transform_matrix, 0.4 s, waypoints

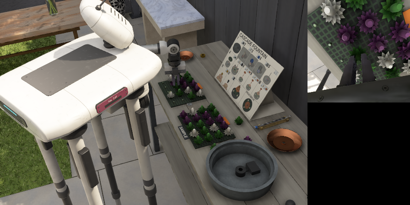R 632 115 881, 0 -1 -100, 69 -73 1, 12. Base. Camera -524 -981 1959, 53 60 -60, 69 -72 -10
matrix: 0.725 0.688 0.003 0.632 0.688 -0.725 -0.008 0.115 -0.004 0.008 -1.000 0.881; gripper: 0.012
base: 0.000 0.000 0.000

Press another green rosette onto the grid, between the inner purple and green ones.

matrix: 0.725 0.688 0.003 0.632 0.688 -0.725 -0.009 0.115 -0.004 0.008 -1.000 0.859; gripper: 0.000
